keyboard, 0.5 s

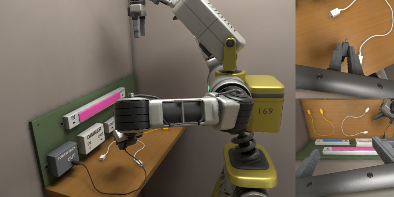R -38 71 1153, 0 100 0, -19 0 -98, 110. L -128 502 942, -31 81 49, 84 0 54, 13. Base. Camera 614, -2 31 95, 100 5 0

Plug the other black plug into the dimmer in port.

L> a94 f27 w56 q26 x13
